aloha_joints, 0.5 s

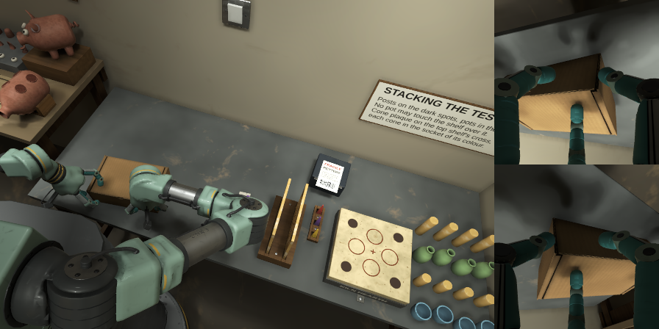R joints 55 40 -88 124 71 -85 28, 387 -92 79, 18 27 -95, 12 95 29, 59, tips 0 -37 147, 32 19 147, -32 19 147. L joints 45 38 -75 124 73 -94 27, 385 87 79, 19 -27 -94, -14 95 -30, 57, tips 0 37 147, 33 -17 147, -30 -17 147. Torso joints 437. Base. Camera -16 -445 1034, 54 6 -84, 19 -98 6
[0.779, 0.665, -1.313, 2.165, 1.272, -1.643, 0.474, 0.40, 0.000, 0.037, 0.147, 0.033, -0.017, 0.147, -0.030, -0.017, 0.147, 0.955, 0.697, -1.528, 2.159, 1.246, -1.480, 0.497, 0.41, 0.000, -0.037, 0.147, 0.032, 0.019, 0.147, -0.032, 0.019, 0.147, 0.437, 0.000, 0.000, 0.000]

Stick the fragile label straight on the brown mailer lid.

[0.934, 0.697, -1.316, 2.183, 1.499, -1.700, 0.283, 0.24, 0.000, 0.025, 0.146, 0.021, -0.012, 0.147, -0.020, -0.012, 0.147, 1.131, 0.723, -1.561, 2.240, 1.429, -1.625, 0.399, 0.31, 0.000, -0.029, 0.146, 0.024, 0.014, 0.145, -0.024, 0.014, 0.145, 0.437, 0.000, 0.000, 0.000]
